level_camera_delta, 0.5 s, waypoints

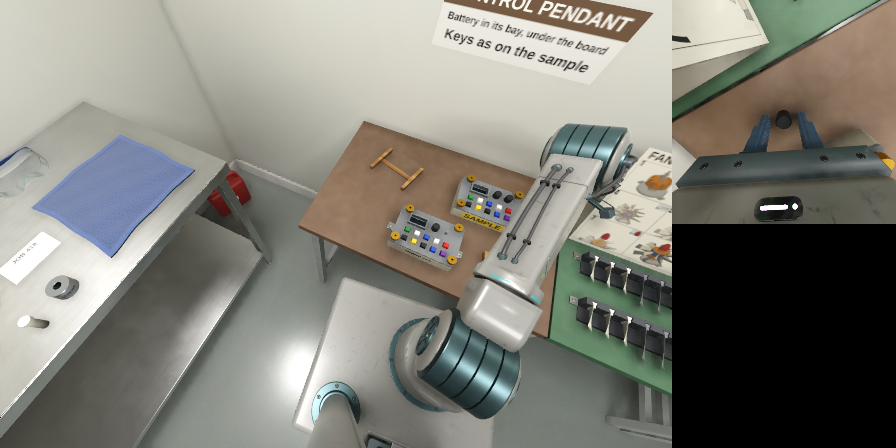R 669 764 434, 0 100 0, -75 0 -66, 38. Base. Camera 785, 0 88 47, 100 0 0

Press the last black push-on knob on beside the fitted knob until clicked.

R500500500500500500462 B500500500
